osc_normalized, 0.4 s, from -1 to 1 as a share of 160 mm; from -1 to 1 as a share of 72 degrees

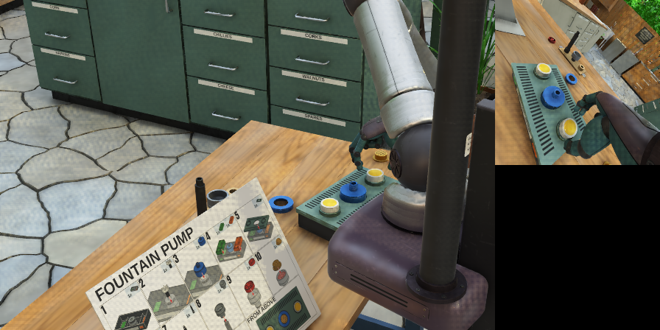R 380 -330 102, 2 0 -100, 83 56 2, 57, tips 15 11 124, 24 83 125, 7 82 125, -10 40 65, -21 39 60. Base. Camera -495 982 1017, 61 -61 -50, -73 -68 -4

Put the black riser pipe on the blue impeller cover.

[0.164, 0.245, 0.288, -0.006, 0.004, 0.026, -0.17, 0.000, 0.000, 0.000, 0.000, 0.000, 0.000, 0.000, 0.000, 0.000, 0.002, 0.003, 0.007, 0.000, 0.000, 0.000, 0.000, 0.000, 0.000]
